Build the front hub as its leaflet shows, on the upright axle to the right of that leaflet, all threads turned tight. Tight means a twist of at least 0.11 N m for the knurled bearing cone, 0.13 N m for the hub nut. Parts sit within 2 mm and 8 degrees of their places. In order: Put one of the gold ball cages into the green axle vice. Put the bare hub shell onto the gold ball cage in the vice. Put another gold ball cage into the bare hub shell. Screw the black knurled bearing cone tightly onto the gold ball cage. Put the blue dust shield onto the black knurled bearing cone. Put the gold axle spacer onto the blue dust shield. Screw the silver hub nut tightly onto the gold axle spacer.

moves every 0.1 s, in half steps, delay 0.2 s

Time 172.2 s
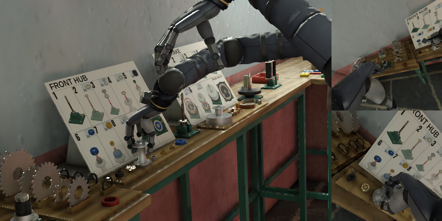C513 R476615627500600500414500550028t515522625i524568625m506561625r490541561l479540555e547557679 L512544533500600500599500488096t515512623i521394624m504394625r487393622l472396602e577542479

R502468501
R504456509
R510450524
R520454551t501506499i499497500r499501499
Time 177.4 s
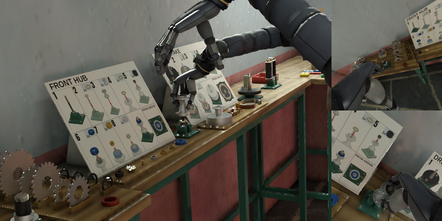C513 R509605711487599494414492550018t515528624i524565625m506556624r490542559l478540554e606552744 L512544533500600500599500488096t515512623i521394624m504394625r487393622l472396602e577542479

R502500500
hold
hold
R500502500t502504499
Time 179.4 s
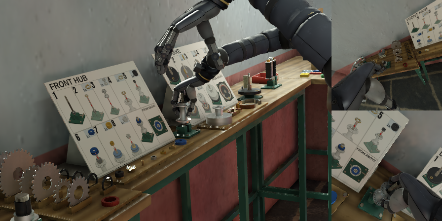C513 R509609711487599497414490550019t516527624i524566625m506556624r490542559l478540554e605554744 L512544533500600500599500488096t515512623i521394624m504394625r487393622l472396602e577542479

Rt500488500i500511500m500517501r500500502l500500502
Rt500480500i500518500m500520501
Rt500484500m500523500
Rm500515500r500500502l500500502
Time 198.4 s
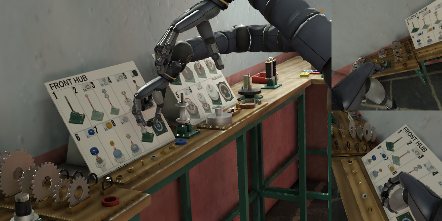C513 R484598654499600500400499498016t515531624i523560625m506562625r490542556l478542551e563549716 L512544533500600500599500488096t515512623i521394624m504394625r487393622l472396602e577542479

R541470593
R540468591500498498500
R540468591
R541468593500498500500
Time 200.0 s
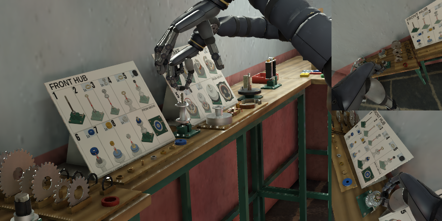C513 R509586710500600500400500495016t515531624i523560625m506562625r490542556l478542551e606547744 L512544533500600500599500488096t515512623i521394624m504394625r487393622l472396602e577542479

R500512498
R500514498
R500518500
R500522500
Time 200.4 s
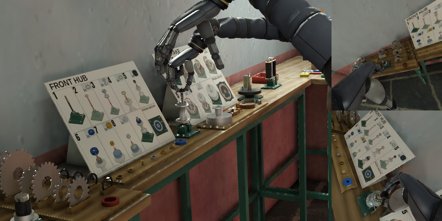C513 R508588709500600500400500495016t515531624i523560625m506562625r490542556l478542551e606548744 L512544533500600500599500488096t515512623i521394624m504394625r487393622l472396602e577542479

R502530500
R502534500
R500528500
R500518500500506500500
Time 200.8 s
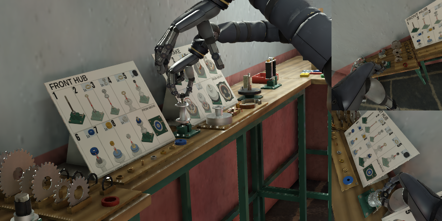C513 R509594709500600500400500495016t515531624i523560625m506562625r490542556l478542551e606550744 L512544533500600500599500488096t515512623i521394624m504394625r487393622l472396602e577542479

R500506500500536500500
R500502500500570500500
R500502500500592498500
R500502500500602498500
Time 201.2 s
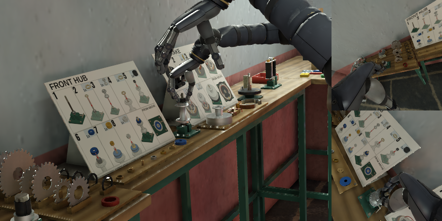C513 R508596709500600500402500520015t514531624i523560625m506562625r490542556l478542551e604550744 L512544533500600500599500488096t515512623i521394624m504394625r487393622l472396602e577542479

R500502500502582500500
R500502500502540500500
Rt504513497i499493498m499493497r500501499
hold
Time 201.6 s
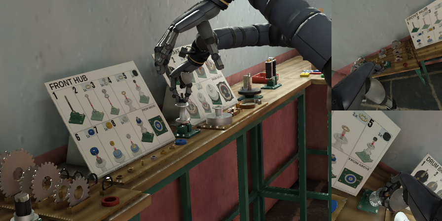C513 R508597709500600500426500567015t514531624i523560625m506562625r490542556l478542551e595551740 L512544533500600500599500488096t515512623i521394624m504394625r487393622l472396602e577542479

R502502500500500500500t504512497
R508500500500496500500t501506498i499497499m500497499
R519498504500490500500t499500500i499500500m501500500r500499500
R523498517500488498500t499498500i499501500m501502500
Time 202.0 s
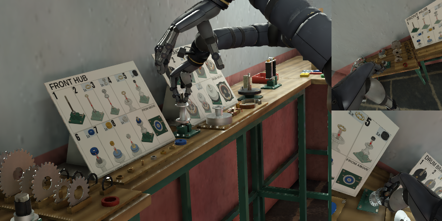C513 R509596709499600500426499567015t515531624i524561626m505562625r490543556l478542551e594551740 L512544533500600500599500488096t515512623i521394624m504394625r487393622l472396602e577542479

R522498540500486498500t498495500i499500499m501503500
R500500535500486500500i499498499m500504500
R467498508500486500500i500501499r500500501l500500501
R452500470500486500500t500499500i500503500r500499504l500499504
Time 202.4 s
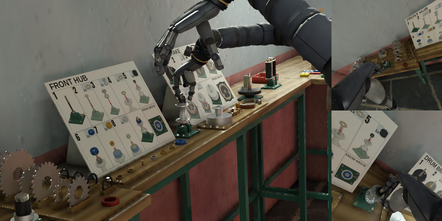C513 R511596715500600500420500560021t514528624i523564626m506565625r490542556l478542551e601551743 L512544533500600500599500488096t515512623i521394624m504394625r487393622l472396602e577542479

R458500444500486500500r500499507l501497504
R485500438500484500500t507503501
R513498450500484502500t513508501l501499503
R538500487500486500500r500500502
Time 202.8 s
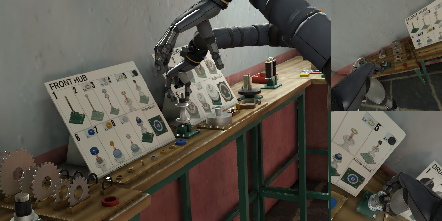C513 R505596706500600500414500551028t511523624i523567626m506567625r490541562l478539555e593551740 L512544533500600500599500488096t515512623i521394624m504394625r487393622l472396602e577542479

R551500525500488500500t501501500r500500502l500500502
R541500552500486500500r500500502l500500502
R523504569500488498500
R497504558500488498500i499496499m499489497l501500502 L503498503
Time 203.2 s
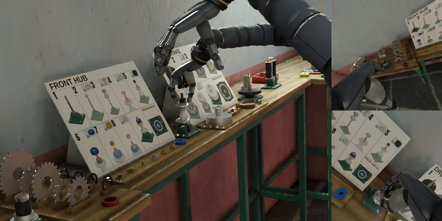C513 R511596708499600500409499541031t516527625i525570626m507575627r490541564l478539557e602551743 L511544533500600500599500488096t515512623i521394624m504394625r487393622l472396602e577542479

R470502530500488500500i498492498m500497499
R456500488500486500500i500498499r500500501
R457500449500486500500m500501501 L497502497
R480500435500486500500
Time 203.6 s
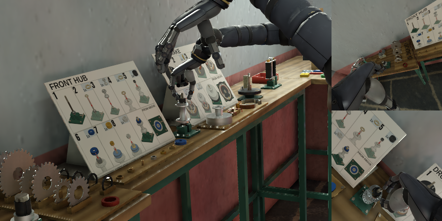C513 R507596715500600500405500532023t516527625i523566625m506566625r490541565l479539559e603551743 L512544534500600500599500488096t515512623i521394624m504394625r487393622l472396602e577542479

R509498436500486502500
R528498462500486502500t510509499 L501500496
R542500504500486500500t503503500
R539500542498486500500t500501500 L500498502
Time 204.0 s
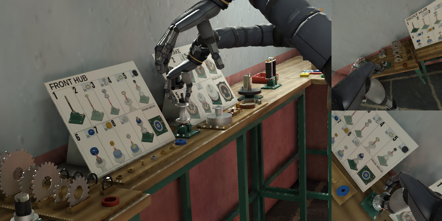C513 R508596703500600501402500522025t515526625i524566625m506566626r490541566l479539559e600552742 L512544533500600500599500488096t515512623i521394624m504394625r487393622l472396602e577542479

R522502567500486500500
R498504570500488498500m499492498
R476504553500488498500t499499500i498496500m499491497 L501500506
R464502513500488500500i498493500m500498499
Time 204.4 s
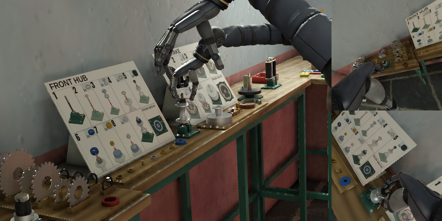C513 R511596713499600500401499511028t515527625i525572626m506568626r490541566l479539559e609551745 L512544533500600500599500488096t515512623i521394624m504394625r487393622l472396602e577542479

R462500468500486500500i500498500e458498489
R479500437500486500500e465498490 L499500494
R504498431502486500500i500501500m500501501e480496494
R528498446500486500500t509506500i500501500m500501500
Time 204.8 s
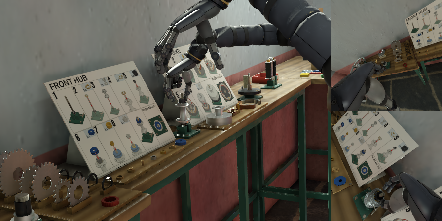C513 R505597710500600500400500501029t507522625i524566625m506566625r490541566l479539559e603551743 L511544534500600500599500488096t515512623i521394624m504394625r487393622l472396602e577542479

R540498480500486500500t508509499 L501500498
R538502522500490500500t502503500
R524502556
R500502568t499499500
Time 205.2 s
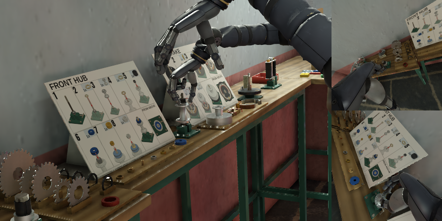C513 R512596705500600500400500491025t516528624i524567625m507569626r490541566l479539559e608551745 L512544533500600500599500488096t515512623i521394624m504394625r487393622l472396602e577542479

R479504567m498490498
R469504540m499491498 L499498506
R463502499i498494499m500498500
R471500458i500499500m500501500
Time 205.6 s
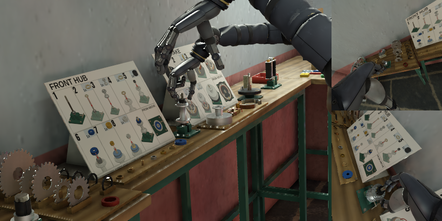C513 R508597716500600500400500491025t515527624i524568626m506566625r490541566l479539559e608551745 L512544533500600500599500488096t515512623i521394624m504394625r487393622l472396602e577542479

R490498432500500500500 L501502494
R516498437
R535498450t510506500
R538500489t507508499
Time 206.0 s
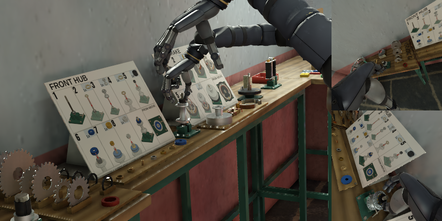C513 R507597706500600500400500491031t510521625i524566626m506567625r490541566l479539559e603552743 L512544534500600500599500488096t515512623i521394624m504394625r487393622l472396602e577542479

R534502529t502502500
R516502558t499500500
R495502573t499499500
R477504559m499490498
